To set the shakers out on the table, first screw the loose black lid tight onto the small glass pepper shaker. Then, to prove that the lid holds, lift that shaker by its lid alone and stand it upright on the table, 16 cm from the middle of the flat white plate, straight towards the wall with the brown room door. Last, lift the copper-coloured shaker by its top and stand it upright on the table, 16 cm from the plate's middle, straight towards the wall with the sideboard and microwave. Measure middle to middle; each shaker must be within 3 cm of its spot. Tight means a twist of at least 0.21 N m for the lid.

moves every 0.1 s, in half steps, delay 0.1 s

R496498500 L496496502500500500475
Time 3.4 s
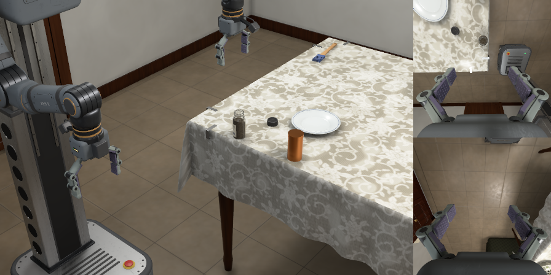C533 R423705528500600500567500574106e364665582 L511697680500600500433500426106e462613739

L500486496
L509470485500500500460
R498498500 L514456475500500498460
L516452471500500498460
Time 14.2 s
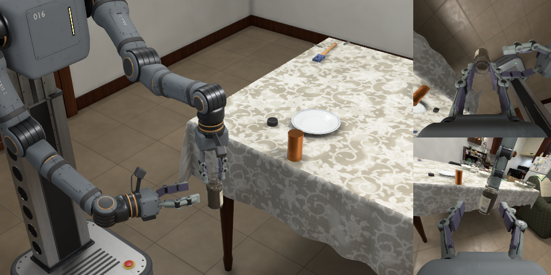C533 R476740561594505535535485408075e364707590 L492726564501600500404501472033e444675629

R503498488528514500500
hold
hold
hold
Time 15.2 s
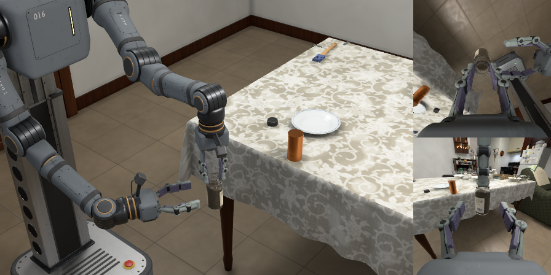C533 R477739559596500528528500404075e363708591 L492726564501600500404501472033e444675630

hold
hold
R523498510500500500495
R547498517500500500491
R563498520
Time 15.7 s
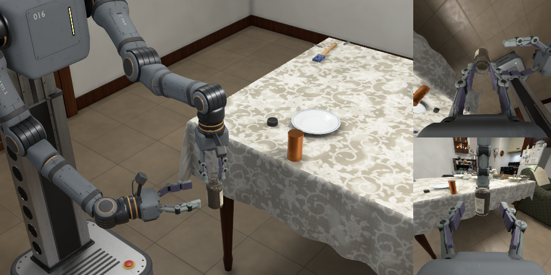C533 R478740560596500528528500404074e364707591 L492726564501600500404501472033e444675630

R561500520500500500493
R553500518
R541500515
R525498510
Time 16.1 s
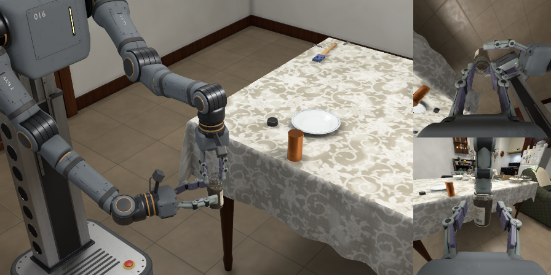C533 R489740563596499528528500404064e374702588 L493727564501600500404501472033e444675630

hold
hold
R496496502498500500460
R496496502500500500460
R496496502500500500460
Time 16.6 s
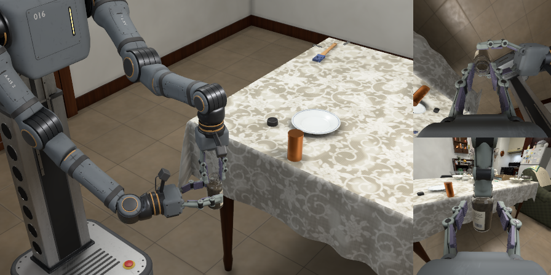C533 R492740564596500528528500404064e377699586 L492726564501600500404501472033e444675630

hold
R498496502500500500460
R498496504500500500460
R498496504500500500490
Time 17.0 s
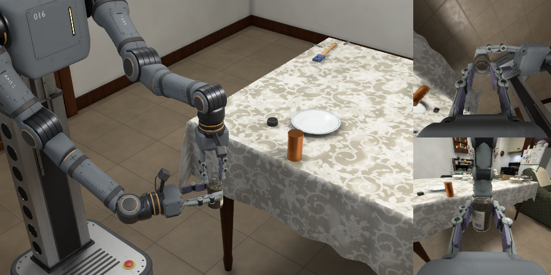C533 R492740564596500528528500404042e377699586 L492726564500600500404501472033e444675630

R498496504500500500490
R498496504500500500490
hold
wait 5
R496496502498500500500 L498496502498500500530
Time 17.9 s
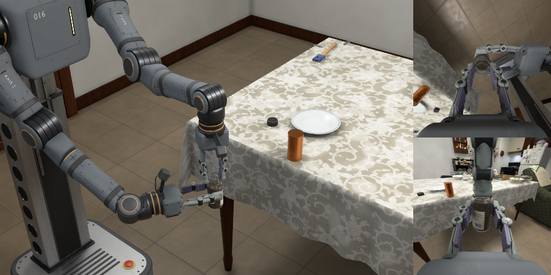C533 R492740564596500528528500404041e377699586 L493726564501600500404501472033e444675630

hold
hold
hold
R498496502
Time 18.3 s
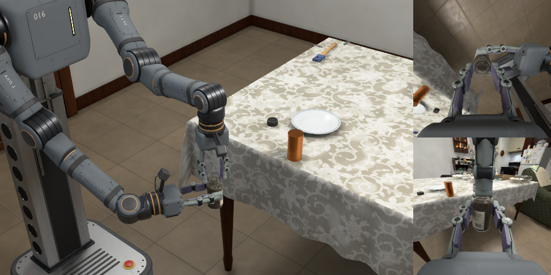C533 R491740564596500528528500404041e377700587 L493726564501600500404500472045e443676630

hold
hold
hold
L498486506
L499462508
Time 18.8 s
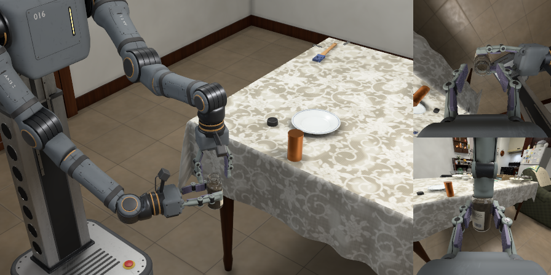C533 R491740564596500528528500404041e377700586 L493726564501600500404500472063e443676630

L509444519500494500500
L522442534500484500500
L538460555500474500500
L551482574500468500500
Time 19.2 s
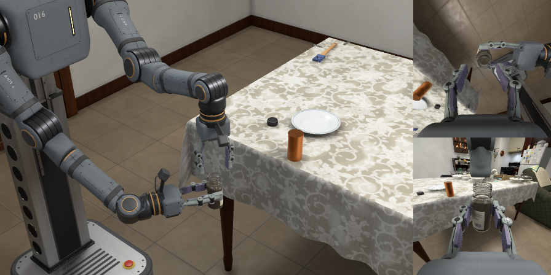C533 R491740564596500528528500404041e377699586 L494719566501600499405501469063e444676630

L558502586500462500500
L558514592502460500500
L553524598502460500500
L551530604500460500500
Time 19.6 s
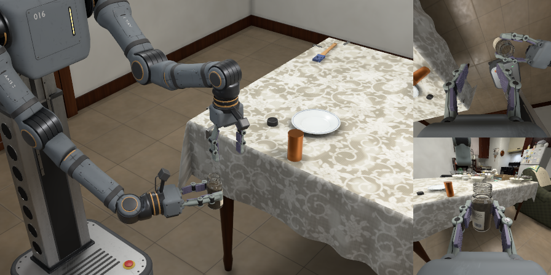C533 R492740564596500528528500404041e377699586 L504718580501600499414500450063e449681638

L550536610500460500500
L552538612500458500500
L552538614500458500500
L552538614500458500500
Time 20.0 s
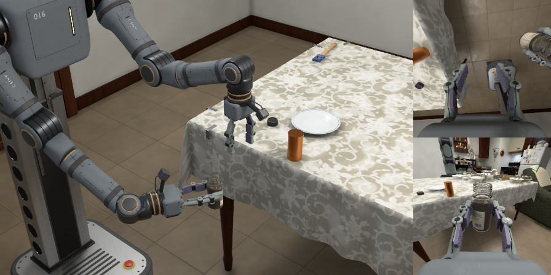C533 R491740564596500528528500404041e377699586 L513724598501600499428500430063e453689650

L550538614500460500500
L550538612500460500500
L548538614502460500500
L548534616502460500500
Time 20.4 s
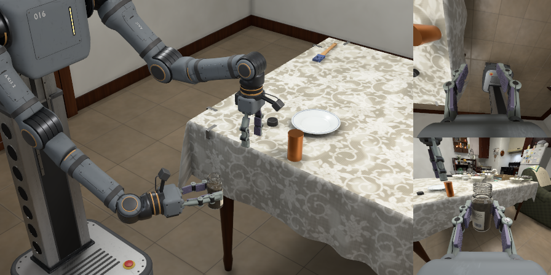C533 R492740564596500528528500404041e377699586 L524732619501600499450500413063e459693669

L544530619500460500500
L540522621500460500500
L534516623500460500500
L531512624500460500500
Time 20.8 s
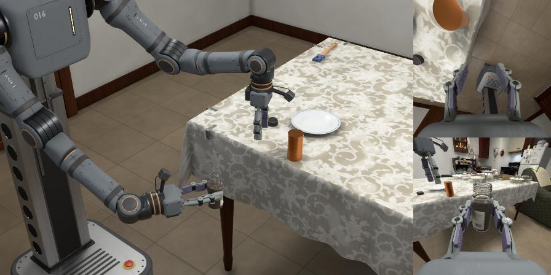C533 R492740564596500528528500404041e377699586 L531737637500600499470500405063e462693681

L529512626500460500500
L529512626500460498500
L529512624500460498500
L530510622500462500500
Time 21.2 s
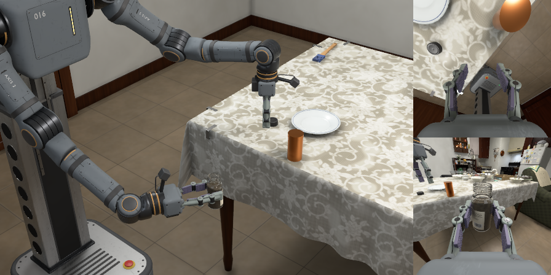C533 R492740564596500528528500404041e377699586 L537740659500600499493499400063e464690697

L528510618500462500500
L524508612500464500500
L521512600502466500500
L518514583502468500500
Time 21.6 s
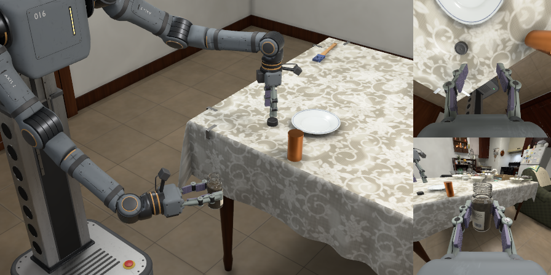C533 R492740564596500528528500404041e377699586 L542742679500600499516499401063e465684709

L514524563502472498500
L507536545500478498500
L502536528
L499524514500494500500
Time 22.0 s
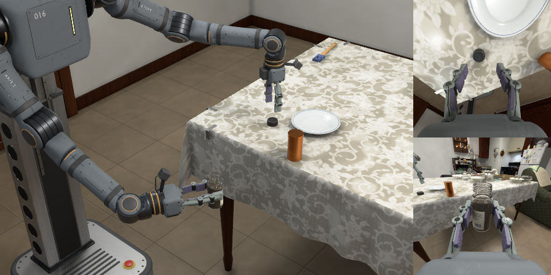C533 R492740564596500528528500404041e377699586 L545746692500600500533499406063e466681712

hold
hold
hold
hold
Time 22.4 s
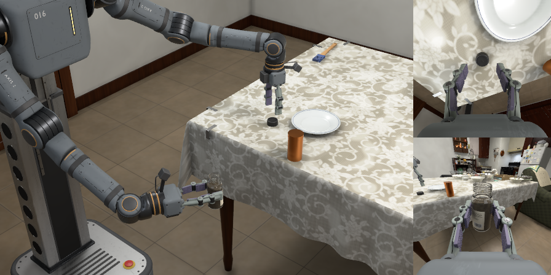C533 R492740564596500528528500404041e377699586 L546750694500600499536500407063e466682711

hold
hold
L496496496
hold
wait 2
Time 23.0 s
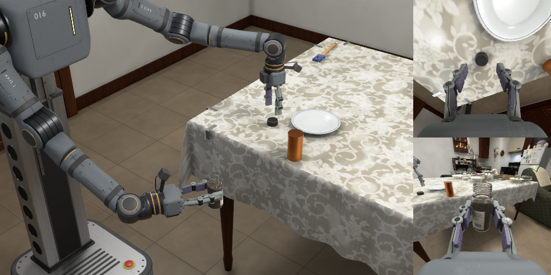C533 R492740564596500528528500404041e377699586 L546750693500600500535500407063e466682711

L494518500
L494538500
L492552499502500498500
L496550500
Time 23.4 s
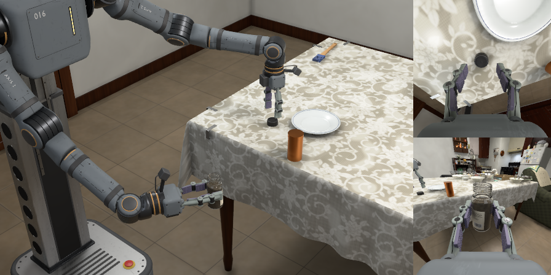C533 R492740564596500528528500404041e377699586 L545754693500600499535499406063e466683710

L496542500
L496532502
L496518500
L496508502
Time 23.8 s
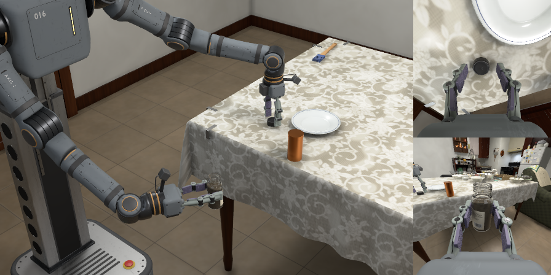C533 R492740564596500528528500404041e377699586 L545762693501600500535500407063e466685705

hold
L496496500500500500460
L496496500500500500460
L496496500500500500460
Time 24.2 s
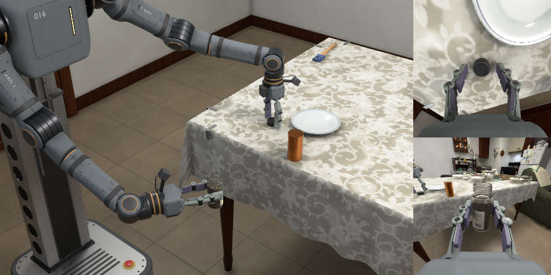C533 R492740564596500528528500404041e377699586 L545762693501600500535500406056e466685705

L496496500500500500460
L496496500500500500460
L496496500500500500490
L496496502500498500490
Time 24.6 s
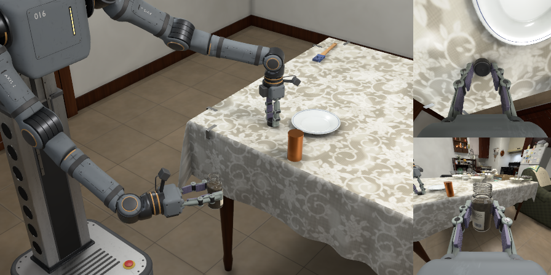C533 R492740564596500528528500404041e377699586 L545763693500600500535500406038e467685704

L496496500500500500490
hold
hold
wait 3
L496470500498490498500
